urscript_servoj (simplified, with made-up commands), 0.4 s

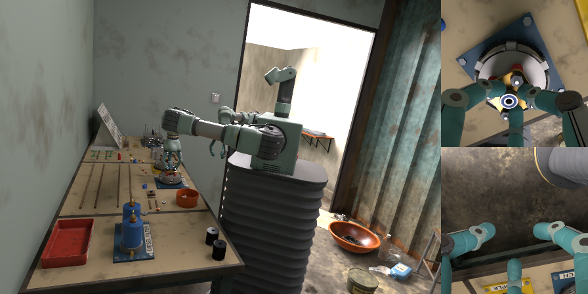R joints 80 69 -74 134 -130 119 123, 351 -313 128, 0 0 -100, 17 99 0, 50, tips 0 -33 147, 28 16 147, -28 16 147. L joints 94 3 -101 75 -112 96 -13, 529 -44 90, 0 0 -100, 58 -82 -1, 20, tips 0 13 146, 18 -10 146, -19 -9 146. Torso joints 389. Base. Camera -29 1157 550, 24 -94 -24, -95 -28 13
right: servoj([1.3893, 1.2023, -1.2990, 2.3302, -2.2604, 2.0783, 2.1520])
right: rq_move(166)
right: set_thumb([0.000, -0.033, 0.147])
right: set_index([0.028, 0.016, 0.147])
right: set_middle([-0.028, 0.016, 0.147])
left: servoj([1.6404, 0.0521, -1.7710, 1.3012, -1.9605, 1.6824, -0.2347])
left: rq_move(220)
left: set_thumb([0.000, 0.013, 0.146])
left: set_index([0.018, -0.010, 0.146])
left: set_middle([-0.019, -0.009, 0.146])
set_torso([0.389])
set_base([0.000, 0.000, 0.0000])

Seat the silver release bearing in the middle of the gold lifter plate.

right: rq_move(165)
right: set_index([0.028, 0.017, 0.147])
left: servoj([1.6486, 0.0457, -1.7691, 1.2920, -1.9546, 1.6897, -0.2421])
left: rq_move(213)
left: set_middle([-0.022, -0.012, 0.146])
set_base([0.000, 0.000, -0.0001])
